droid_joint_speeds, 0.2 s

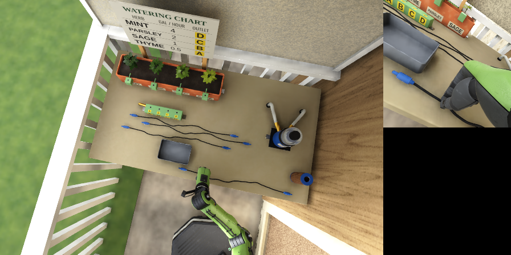R joints 13 29 102 -91 57, 518 -391 17, 5 3 -100, 56 -83 0, 0, tips 14 38 126, 17 47 124, 6 44 72, -10 41 64. Torso joints 660. Base. Camera 582 -405 1234, 13 -10 -99, -66 -75 -1

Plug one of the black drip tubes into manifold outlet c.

[-0.07, 0.09, 0.05, -0.10, -0.06, 1.00, 0.000, 0.000, 0.000, 0.000, 0.000, 0.000, 0.000, 0.000, -0.011, 0.000, 0.000, -0.008, 0.000, 0.000, 0.000, 0.00]
